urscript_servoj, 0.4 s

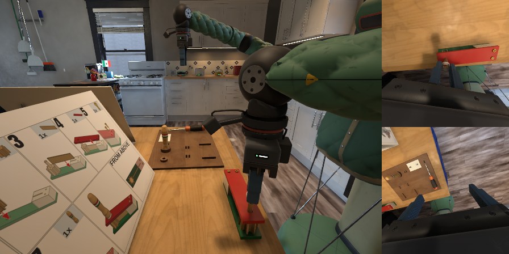R joints 125 42 -106 90 -65 98 -135, 802 -254 335, 0 0 -100, 0 -100 0, 110. L joints 127 71 -122 123 101 -86 34, 613 392 99, 0 0 -100, -27 -96 0, 20. Torso joints 475. Camera 714 663 327, 6 -94 -34, -100 -6 -1
servoj([2.1806, 0.7411, -1.8496, 1.5624, -1.1361, 1.7175, -2.3505]) # right
rq_move(0) # right
servoj([2.2127, 1.2348, -2.1227, 2.1511, 1.7648, -1.5078, 0.5853]) # left
rq_move(210) # left
set_torso([0.475])

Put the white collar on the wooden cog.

servoj([2.1987, 1.2337, -2.1252, 2.1521, 1.7535, -1.4957, 0.5875]) # left
rq_move(255) # left
